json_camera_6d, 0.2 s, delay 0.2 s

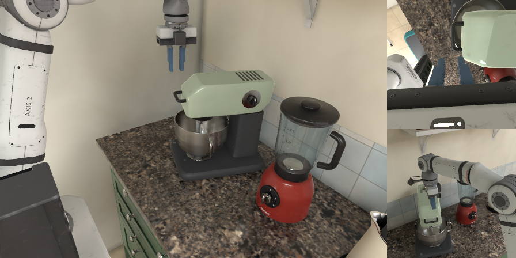R -54 -194 842, -4 85 53, 95 -14 29, 22. Camera 690, 3 -84 -54
{"arm": {"position": [-0.054, -0.194, 0.842], "rotation": [-0.316, -0.510, 0.800, 0.948, -0.136, 0.288], "gripper": 0.022}}

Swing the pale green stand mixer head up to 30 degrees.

{"arm": {"position": [-0.058, -0.161, 0.889], "rotation": [-0.269, -0.523, 0.809, 0.962, -0.115, 0.246], "gripper": 0.022}}
